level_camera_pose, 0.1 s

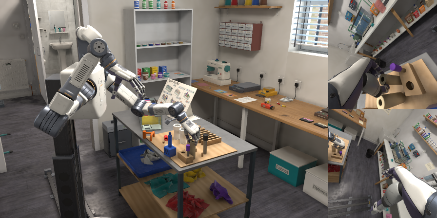R -150 344 1160, 0 100 0, 100 0 0, 96, tips 15 -12 123, 21 106 124, 4 106 125, -13 107 122, -28 104 102. L 165 754 1580, 18 97 18, -70 0 72, 19, tips 15 -22 124, 15 -68 126, 6 -43 74, -10 -40 66, -21 -39 60. Base. Camera 869, 0 33 95, 100 1 0
R462586540500600500600500500096t500500500i500500500m500500500r500500500l500500500 L541688645518597518430500572019t500500500i500500500m500500500r500500500l500500500 B500500500

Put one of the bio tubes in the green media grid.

L541688645518597518430500572003t500497500i500505500
